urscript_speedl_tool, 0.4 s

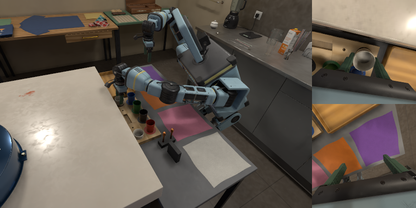R -21 597 1227, 0 100 0, -27 0 96, 110. L -180 744 900, -9 99 -5, -48 1 88, 56. Base. Camera 1604, 5 65 76, 100 -7 0

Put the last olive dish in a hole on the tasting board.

speedl(in_tool([0.000, 0.000, 0.000, 0.00, 0.00, 0.00]), a=5) # right
rq_move(0) # right
speedl(in_tool([-0.003, 0.000, 0.021, 0.00, 0.00, 0.00]), a=5) # left
rq_move(139) # left
set_base([0.000, 0.000, 0.000])
